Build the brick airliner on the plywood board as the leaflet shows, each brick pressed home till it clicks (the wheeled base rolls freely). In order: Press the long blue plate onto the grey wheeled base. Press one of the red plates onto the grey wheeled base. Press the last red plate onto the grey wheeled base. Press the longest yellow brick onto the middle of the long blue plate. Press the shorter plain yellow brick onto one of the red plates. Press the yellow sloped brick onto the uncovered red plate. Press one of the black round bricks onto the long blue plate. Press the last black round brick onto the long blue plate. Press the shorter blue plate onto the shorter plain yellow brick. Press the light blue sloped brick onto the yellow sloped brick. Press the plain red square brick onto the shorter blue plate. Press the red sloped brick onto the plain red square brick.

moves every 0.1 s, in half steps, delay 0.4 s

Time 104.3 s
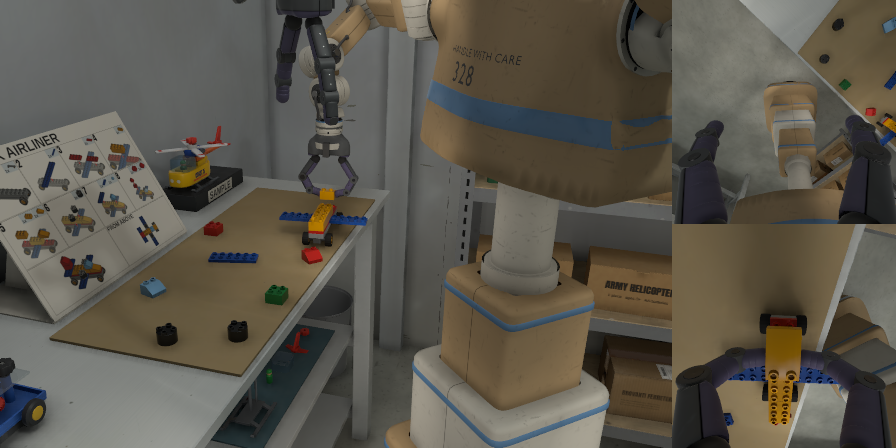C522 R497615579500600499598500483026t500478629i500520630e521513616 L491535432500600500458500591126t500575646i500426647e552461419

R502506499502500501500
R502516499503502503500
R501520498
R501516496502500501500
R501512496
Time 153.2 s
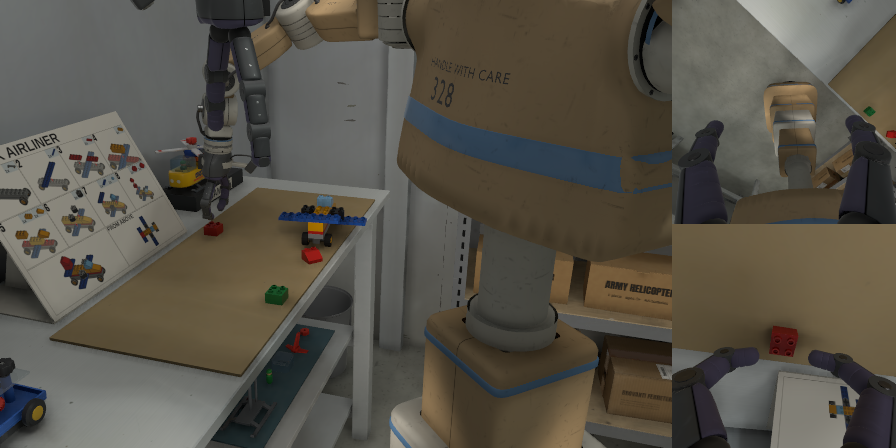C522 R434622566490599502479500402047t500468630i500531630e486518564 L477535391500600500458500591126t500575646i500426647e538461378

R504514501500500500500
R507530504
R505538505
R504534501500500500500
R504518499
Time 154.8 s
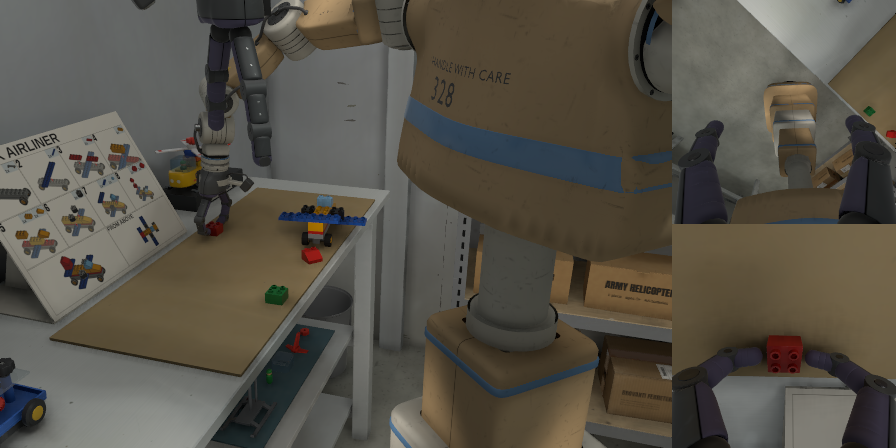C522 R433631567490599503469500405039t500471630i500527630e481523559 L477535391500600500458500591126t500575646i500426647e538461378

Rt500498500i500499500
Rt500504497i500490495
Rt500512494i500481489
R504494499t500517491i500476485
R508480498
R517462493500498500500t500518491i500475486
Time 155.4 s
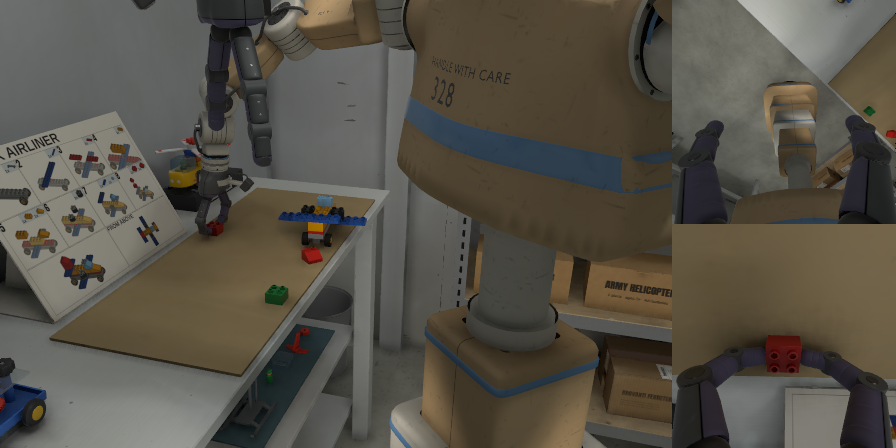C522 R433631567490599503469500405029t500476630i500522631e481522559 L477535391500600500458500591126t500575646i500426647e538461378

R542448486500496500500
R569442479500494500500
R594444474500494500500i500474484
R607450468499494498500
R613458467499494498500
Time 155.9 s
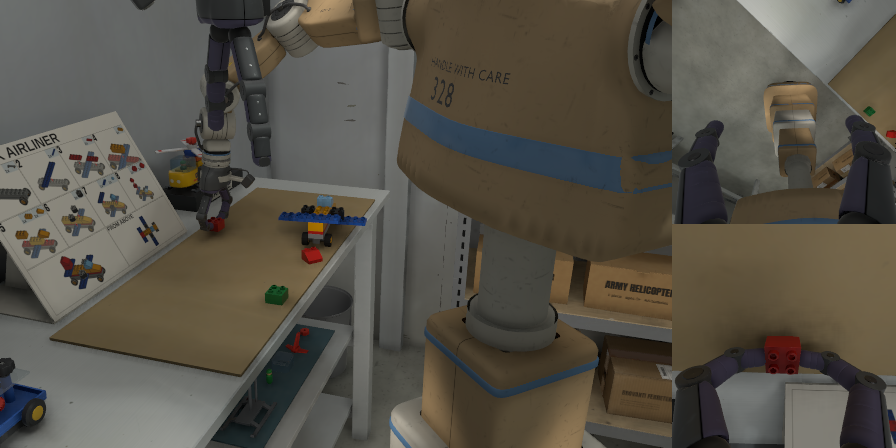C522 R434627567490599503469500405026t500477629i500520629e484520562 L477535391500600500458500591126t500575646i500426647e538461378

R613462465499494498500
R615466464499494498500
R615470466499492498500e589492515
R609478468499492498500e583496508
R598488471499494498500
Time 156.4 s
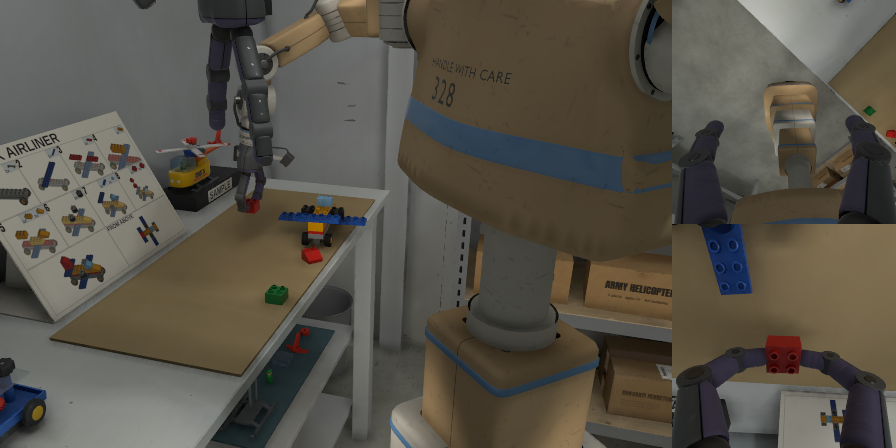C522 R457614560489599503475500403026t500478630i500520630e508516575 L477535391500600500458500591126t500575646i500426647e538461379

R569500479498496499500
R542510486498496499500
R521510494
R510506497
R504502499
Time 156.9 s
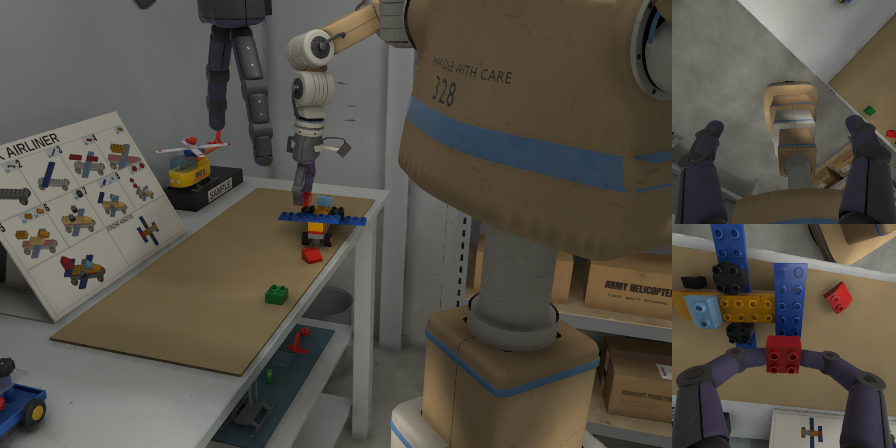C522 R485608552489599503481501402026t500478630i500520630e531514579 L477535391500600500458500591126t500575646i500426647e538461379

R502500499
R502500499
hold
hold
hold
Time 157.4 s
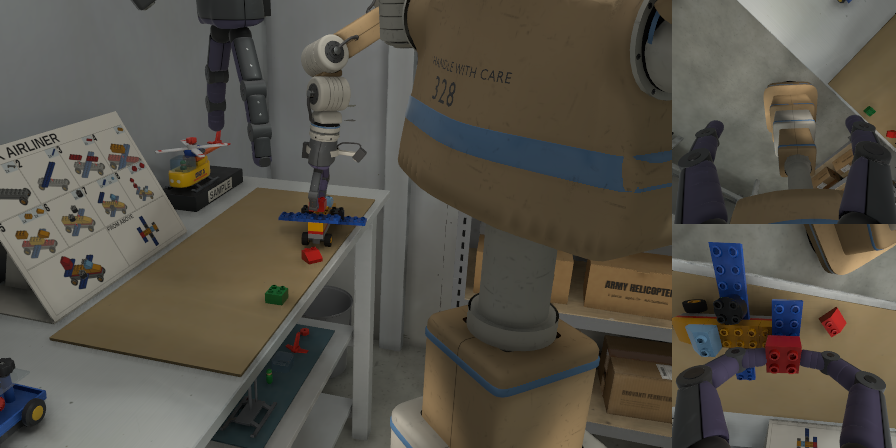C522 R491611551490599502483500402026t500478630i500520630e534514579 L477535391500600500458500591126t500575646i500426647e538461379

R501498496
R500500494
R501504496
R501508498
R502508499
R502504499
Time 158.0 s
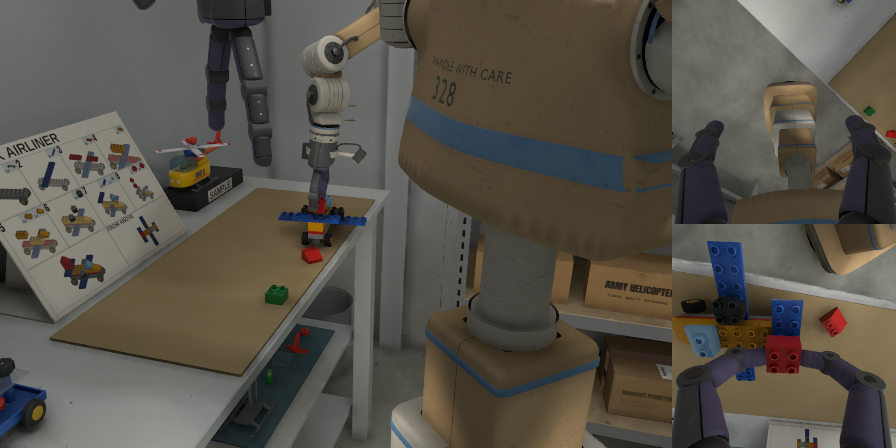C522 R491611550490599502482500402026t500478630i500520630e534514579 L477535391500600500458500591126t500575646i500426647e538461379

R502504499
R502504499
R504508499
R504512499
R502514499
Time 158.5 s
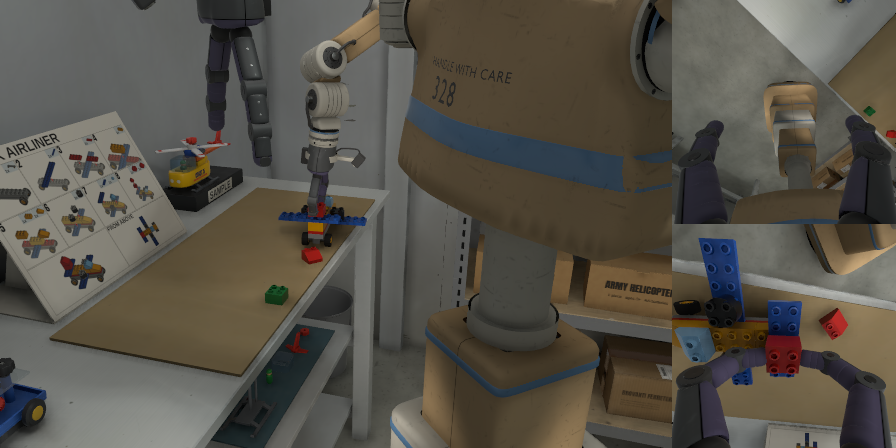C522 R490613550490599502483500402026t500478630i500520630e532515579 L477535391500600500458500591126t500575646i500426647e538461379

R502514499
R502514499
hold
R504504501
R504498501
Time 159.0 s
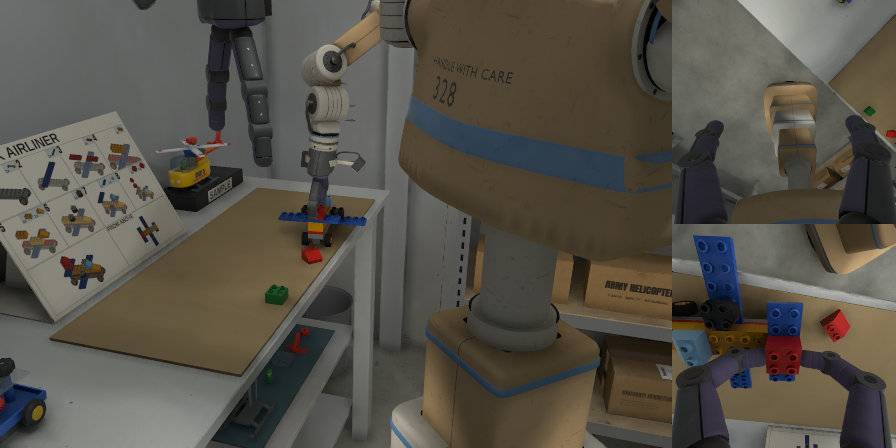C522 R490615550490599502483500402026t500478629i500520629e532515579 L477535391500600500458500591126t500575646i500426647e537461379

R504496501
hold
R503498497
hold
hold
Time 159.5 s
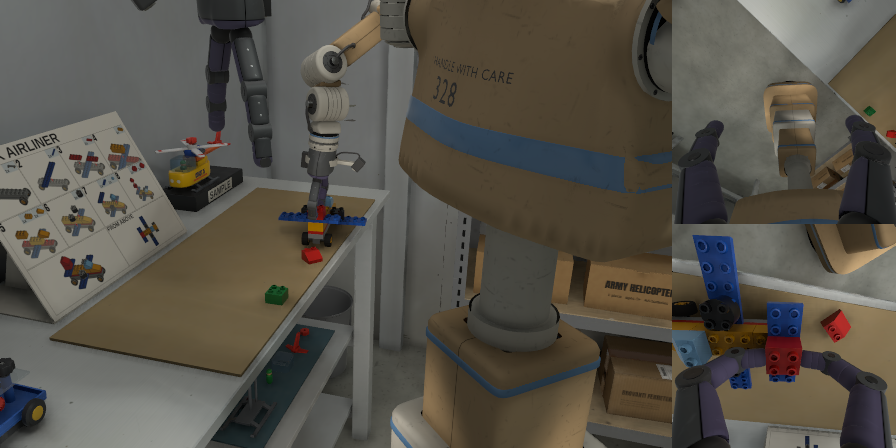C522 R490615550490599502483500402026t500478629i500520629e531515579 L477535391500600500458500591126t500575646i500426647e537461379

hold
hold
R503496497t500509496i500485493
R503494497t500499500i500499500
Rt500498500i500502500
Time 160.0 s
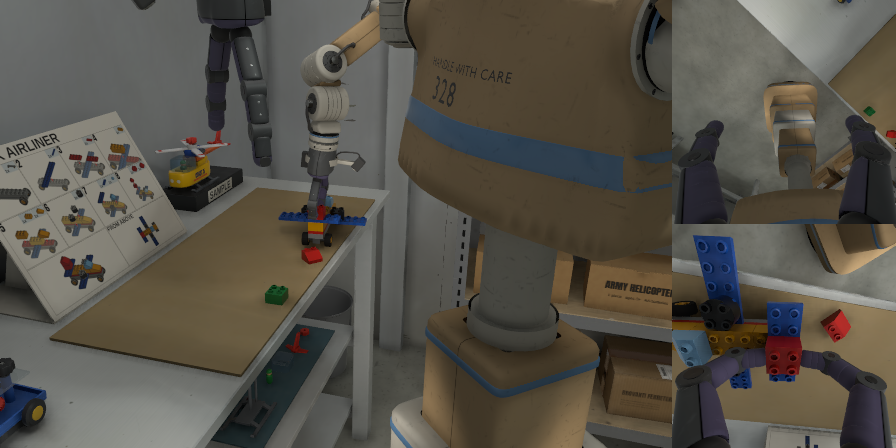C522 R490615550490599502483500402026t500478629i500520629e532515579 L477535391500600500458500591126t500575646i500426647e538461379

R502492499t500496500i500504500
R501476498500504500500t500491501i500509500e506500500
R500458494500512500500t500491501i500510500
R501452481499530498500t500495501i500507501
R499460465498548494500i500503501
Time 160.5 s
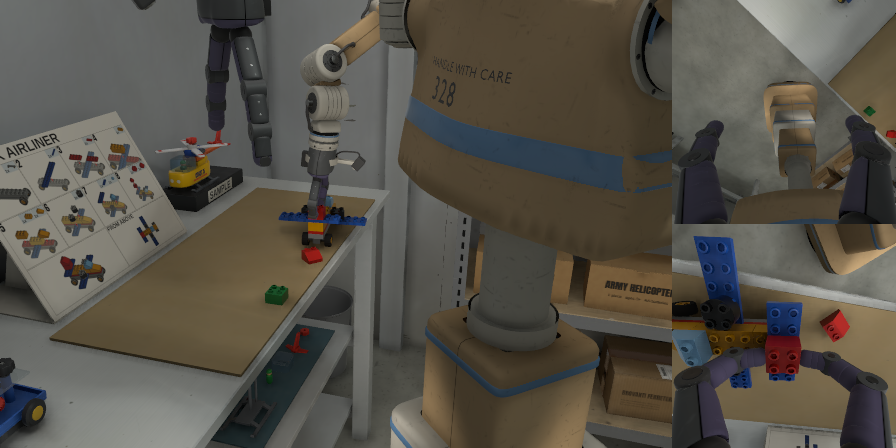C522 R490615550490599502483500402029t500476629i500521630e532515579 L477535391500600500458500591126t500575646i500426647e538461379

R495490443495566491500t500501500
R493522429495578491500
R494550431493578491500
R497564443494572493500
R502558468495548497500
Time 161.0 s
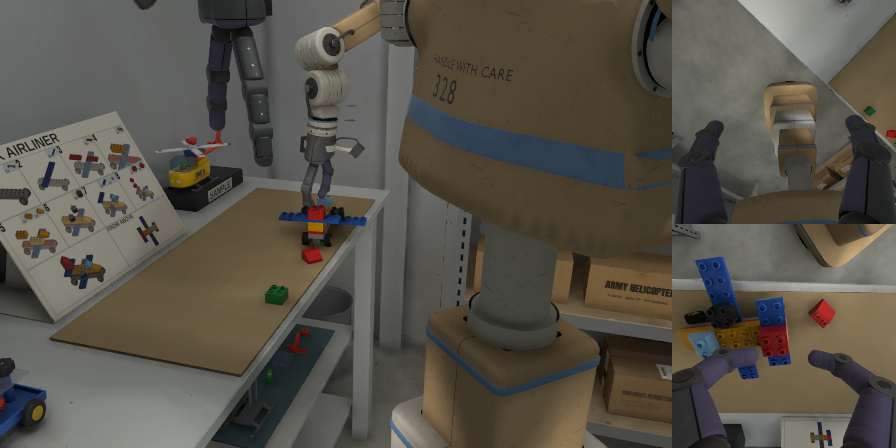C522 R490606546492600503463500407047t500467630i500531630e528512579 L477535391500600500458500591126t500575646i500426647e537461378

R503544487498526499500
R503524497498512501500
hold
hold
hold
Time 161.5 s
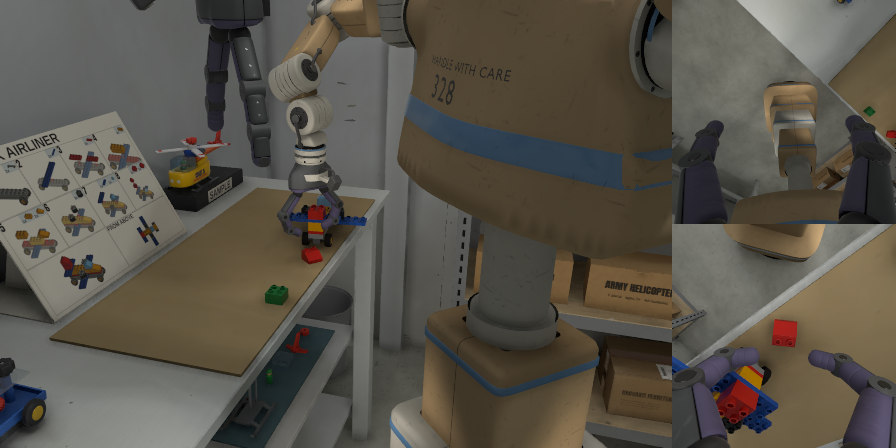C522 R489619531500600501416501445047t500468630i500531631e501516573 L477535391500600500458500591126t500575646i500426647e538461378

hold
hold
R501516498
R502536499
R502544499
R502536499
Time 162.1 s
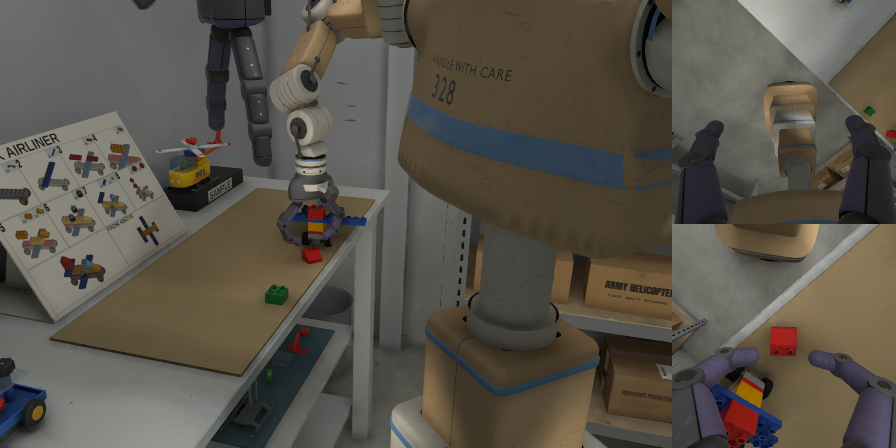C522 R489622531500600500414500450047t500468630i500531631e499517572 L477535391500600500458500591126t500575646i500426647e538461378

R504520499
hold
hold
hold
Rt500504500i500495500
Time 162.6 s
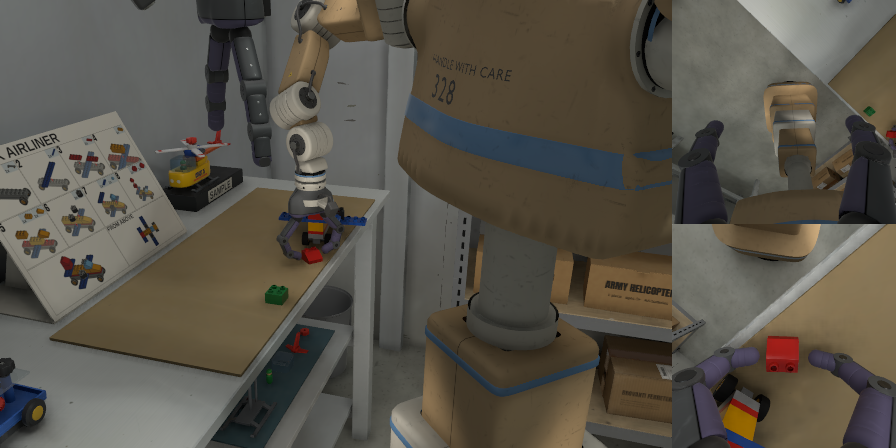C522 R489631531500600500414501450047t500468630i500531631e493519568 L477535391500600500458500591126t500575646i500426647e537461378

R500498500
Rt500504500i500495500
Rt500505500i500495500
Rt500505500i500495500
Ri500495500
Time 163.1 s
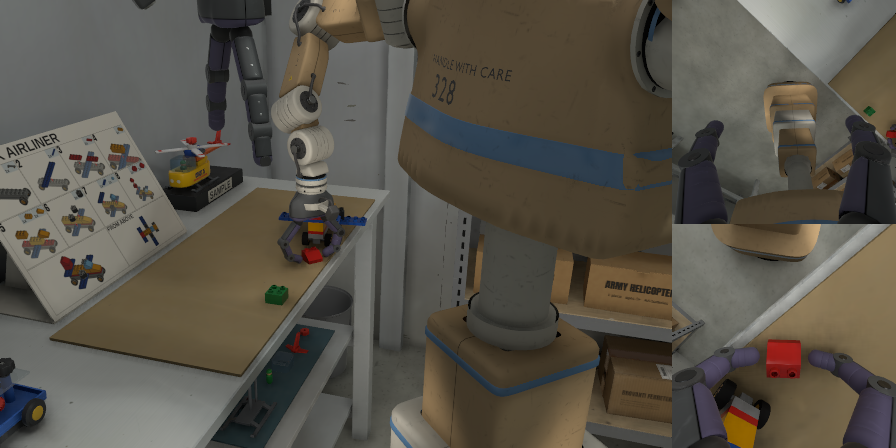C522 R489632531500600500414500450045t500469630i500530631e493520568 L477535391500600500458500591126t500575646i500426647e538461378

Rt500503500i500495500
Rt500498500i500499500
Rt500504497i500490495
Rt500511493i500480488
R504494499t500517491i500475484
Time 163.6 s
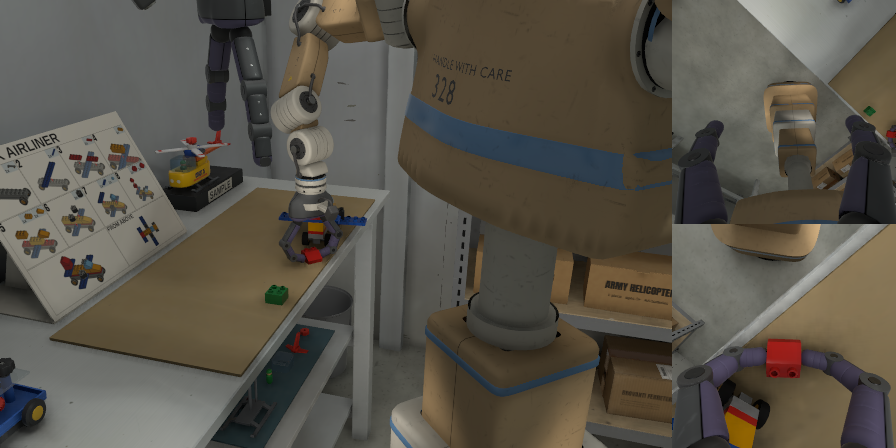C522 R489632531500600500414500450030t500476630i500522631e493520568 L477535391500600500458500591126t500575646i500426647e538461378

R504476499i500477486
R502454499t500517492i500475486
R501430498
R501414498500496500500t500517491i500474485
R504420501500484500500i500474484
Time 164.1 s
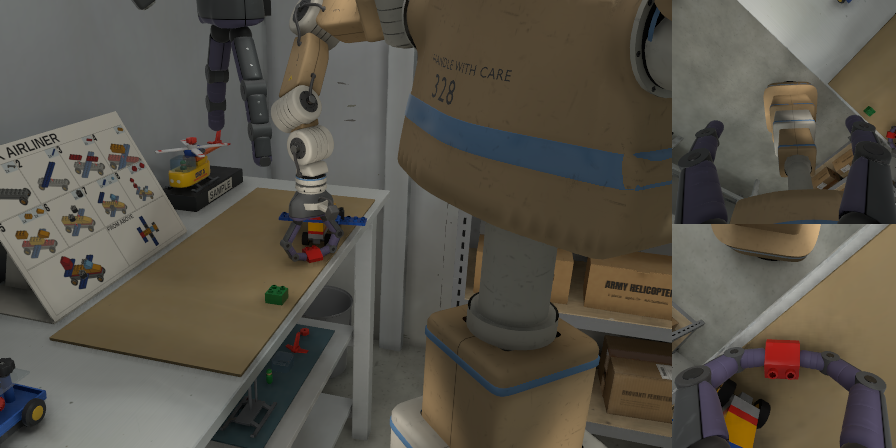C522 R489631531500600500414500450026t500477629i500520629e493520568 L477535391500600500458500591126t500575646i500426647e538461378

R504440505502466499500
R503456512502444499500
R504468515502426499500
R506476521500416500500
R506482523500414500500
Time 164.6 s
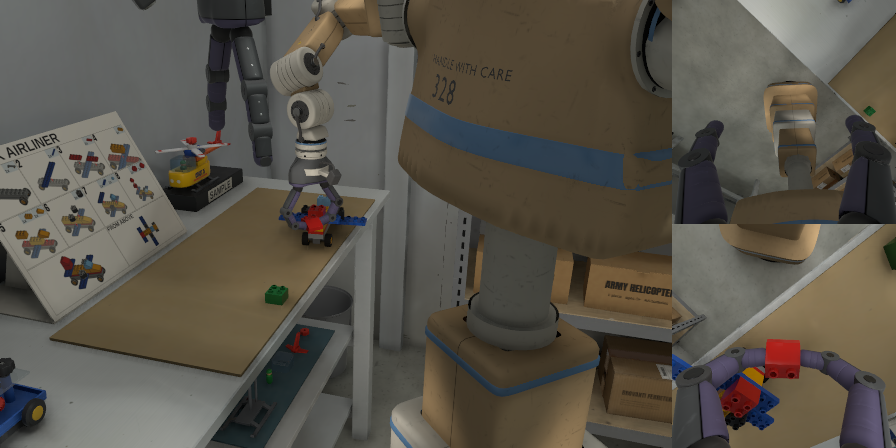C522 R489613531500600499418499443026t500478629i500520630e504515574 L477535391500600500458500591126t500575646i500426647e538461378

R505486528500412500500
R505490528502412499500
R506494529502412499500
R508494529501412502500e539496506
R506496529501412502500e539498506
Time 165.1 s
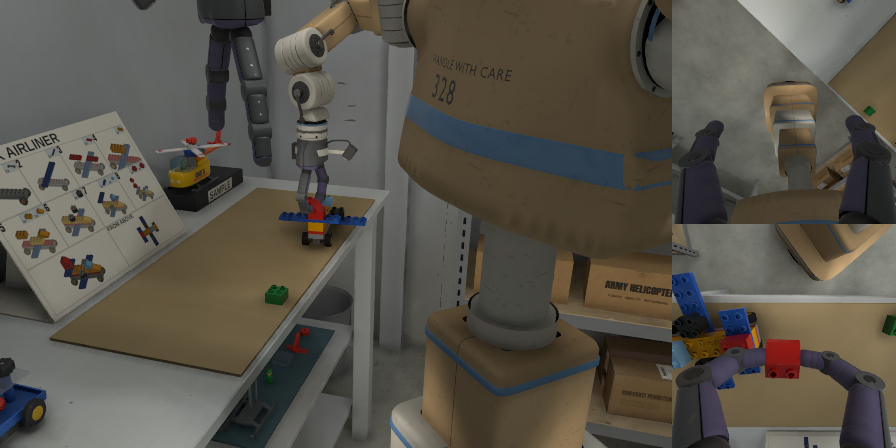C522 R489607537500600500474500403026t500478629i500520630e513512577 L477535391500600500458500591126t500575646i500426647e537461378

R508496529500410500500e532500504
R505498528500410500500
R506500523500412500500
R506500521502416501500
R504498515501426502500
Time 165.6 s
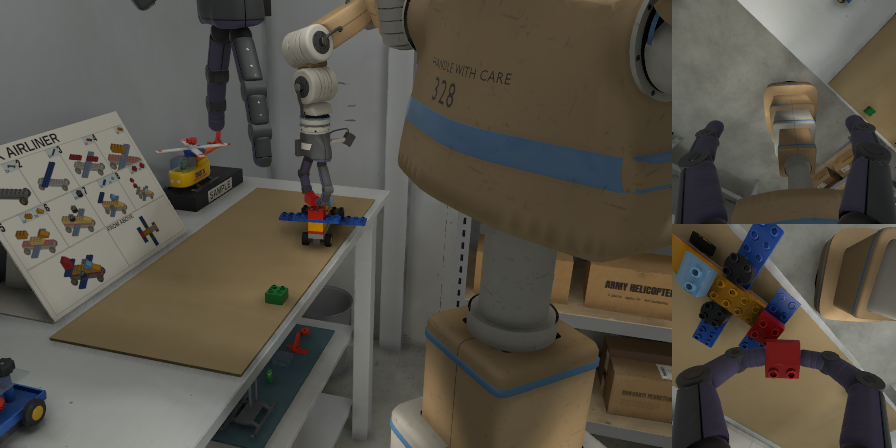C522 R490606545499600500551500414026t500478629i500520630e522510578 L477535391500600500458500591126t500575646i500426647e538461379

R503498512501442502500e513504501
R504498505500460500500e504502501
R504500501500480500500
R502502499
hold
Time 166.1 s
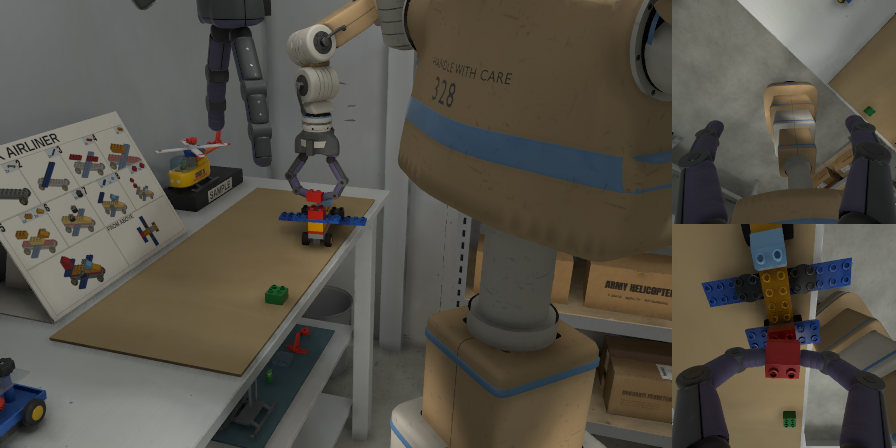C522 R491606550500600500595500470026t500478629i500520630e527508579 L477535391500600500458500591126t500575646i500426647e538461379

R502500499
hold
hold
hold
R503504497500498500500
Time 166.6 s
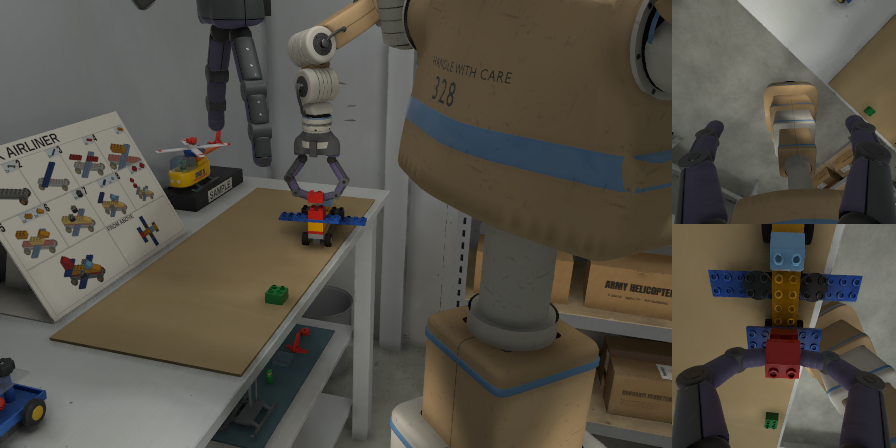C522 R491607551500600499598500483026t500478629i500520630e527509579 L477535391500600500458500591126t500575646i500426647e538461379

R505510495
R505510496
R503506497
R502504499
R502504499
R502508499
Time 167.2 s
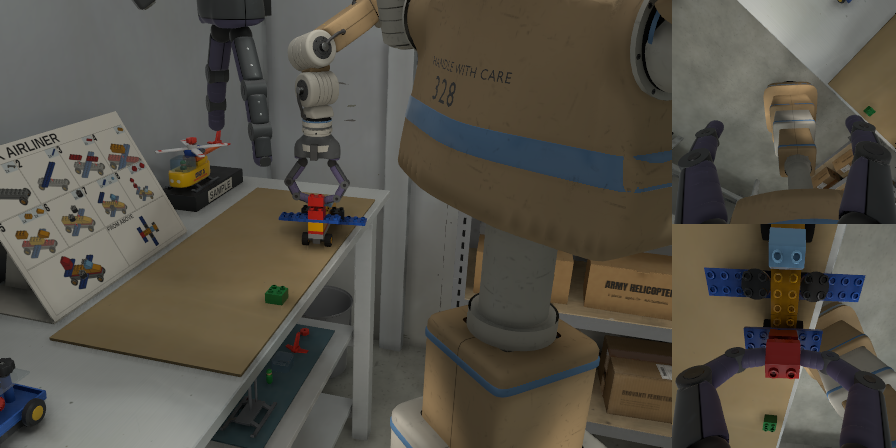C522 R491609550500600499599500483026t500478629i500520630e527509579 L477535391500600500458500591126t500575646i500426647e538461379

R504512499
R504516499
R502520501
hold
hold
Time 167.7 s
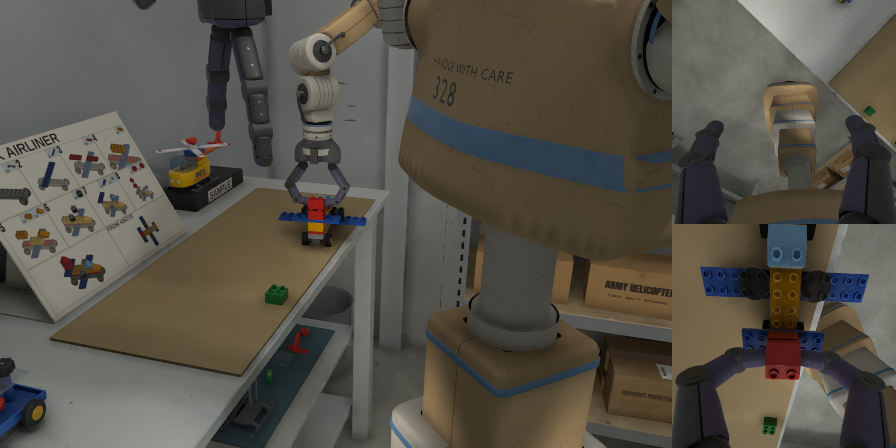C522 R491611550499600499599501483026t500478629i500520630e526509579 L477535391500600500458500591126t500575646i500426647e538461379

R504500499
R504494499
R504494499
hold
hold
